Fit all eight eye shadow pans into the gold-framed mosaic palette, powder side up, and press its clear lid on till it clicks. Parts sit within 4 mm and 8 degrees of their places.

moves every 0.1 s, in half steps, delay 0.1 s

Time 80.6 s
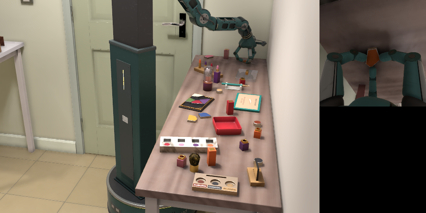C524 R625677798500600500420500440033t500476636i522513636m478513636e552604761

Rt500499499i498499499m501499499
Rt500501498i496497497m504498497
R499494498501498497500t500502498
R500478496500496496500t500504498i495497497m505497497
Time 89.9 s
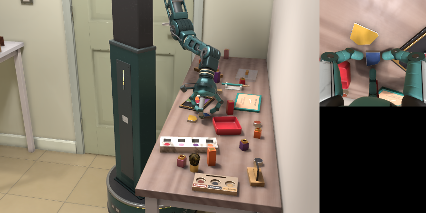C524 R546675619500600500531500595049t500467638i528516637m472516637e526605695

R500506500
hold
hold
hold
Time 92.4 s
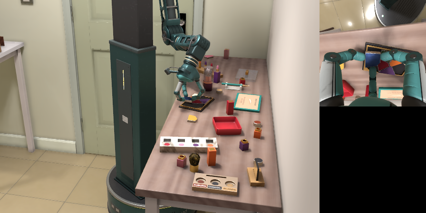C524 R531670644501600498575501566038t500472637i525514637m478512636e516617717

R499506503503502501500i495496497
Ri495496497m502499500
R500500500i495496497
Rt500505497i495496496
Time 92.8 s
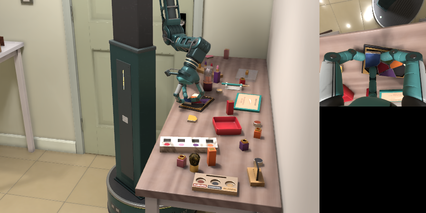C524 R531672644500600500576500565038t500472637i525514637m478512636e517617716

R502500499500506500500i495495496
R504502499500516500500i495495496m501500499
R504504499500518500500i495495497m501500499
R502504499i495495497m501500499
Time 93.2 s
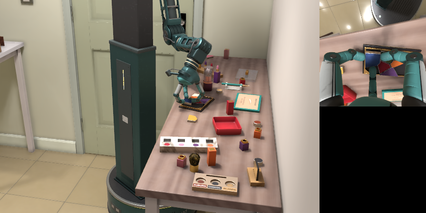C524 R531672644500600500581500559038t500472637i525514636m478512637e518616715

R500506500i495495497
R500506500i495495497
R500506500i495495497
R500506500i495495497
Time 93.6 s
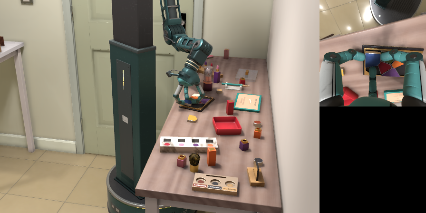C524 R531673644500600500582500557038t500472637i525514636m478513636e518616714

Ri495495497m501500500
Ri495495497m501500500
Ri495495497m501500500
Rt500504498i497496498
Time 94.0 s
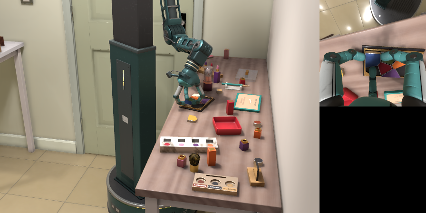C524 R531674644500600500582500557038t500472637i525514636m478513637e518616714

Ri497496498
Rt500502499i498498499
Rt500499500i499500500m500500499
Ri501500500m499501500
Rt500498500i502501500m498501500
Rt500497500i503502500m496502500
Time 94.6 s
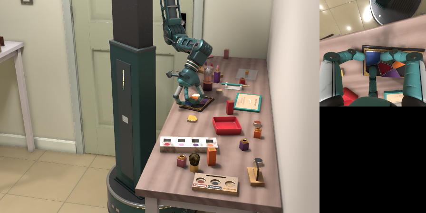C524 R531674644500600500582500557039t500471637i525514637m478513636e518616714

Rt500498500i501501500m496502500
hold
hold
hold
hold
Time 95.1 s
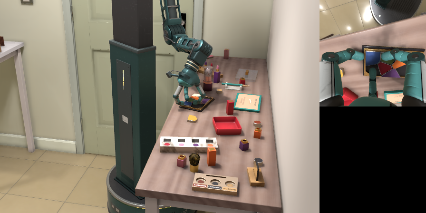C524 R531674644500600500582500557045t500469637i527515637m474515636e518616714

R506484504498502501500t500498501i502501501m498501501
R517468506496504500500
R537456511490506495500t500498500
R559452518481508490500
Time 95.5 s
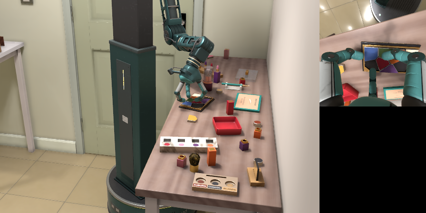C524 R534669645501600498583501556048t500468638i528516637m473516637e519616715

R578454530477510485500
R593458539478512483500
R599464545479512478500
R596470548482512475500
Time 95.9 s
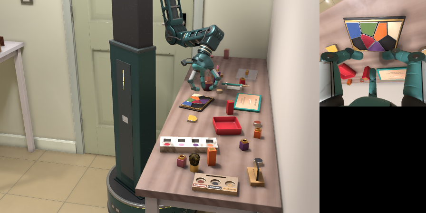C524 R552659651511597480587500549049t500467637i528516638m472516637e521617720

R595476555488510470500
R592480560492510469500
R588484566496510467500
R586486572502510467500
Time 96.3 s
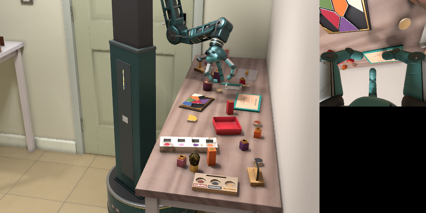C524 R573654663529591469590486542049t500467637i528516638m472516637e523618726

R583488575508510465500
R578490579510510466500
R572492586515510466500
R567494590520510469500
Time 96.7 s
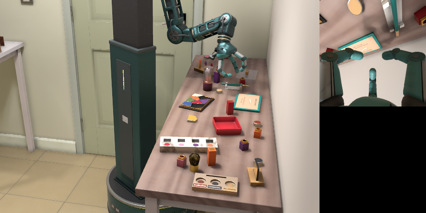C524 R591652680548583470586462533049t500467637i528516638m472516637e523619731

R561496594523510472500
R558498598526510473500
R550500601532510477500
R543500604535512480500
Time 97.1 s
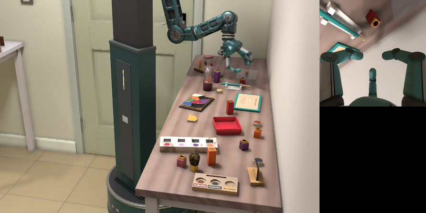C524 R605651701562575479578440518049t500467637i528516638m472516637e523619734

R537498606537512484500
R532500608541514488500
R523500609542514492500
R518502611543516496500
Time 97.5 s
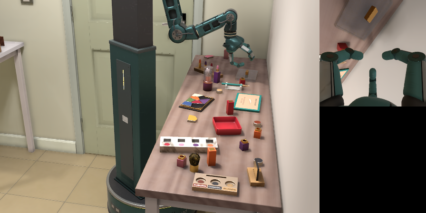C524 R612651724568572492572431492049t500467637i528516638m472516637e524619737

R510502612546518501500
R503502613546520508500
R494502612546522512500
R490504611547524516500
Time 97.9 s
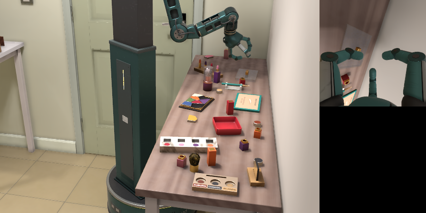C524 R614651749566575506570441460049t500467637i528516638m472516637e525619739

R483504610546526523500
R477504610543530528500
R468506609540534531500
R463508607537538535500
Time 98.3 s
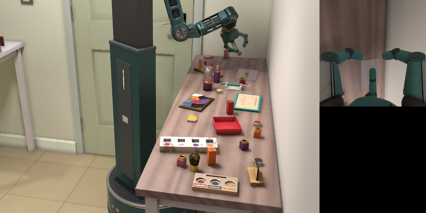C524 R609652773555582517566470431049t500467637i528516638m472516637e526618742

R457510603532544539500
R451512599527548541500
R445516597523552542500
R440518594517556543500
